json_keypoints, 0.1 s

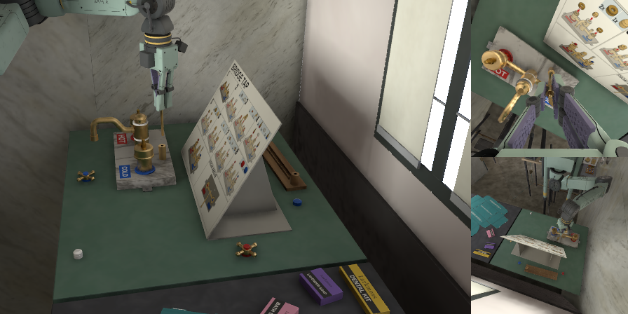R 638 156 943, 0 1 -100, 55 -83 0, 9. Base. Camera 503 -1125 1456, 22 86 -46, 97 -24 2
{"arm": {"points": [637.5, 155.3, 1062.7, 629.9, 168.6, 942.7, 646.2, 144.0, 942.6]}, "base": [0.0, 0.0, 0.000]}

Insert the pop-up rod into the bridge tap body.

{"arm": {"points": [634.6, 147.9, 1050.0, 627.4, 159.2, 930.0, 641.9, 137.2, 930.0]}, "base": [0.1, 0.0, 0.000]}
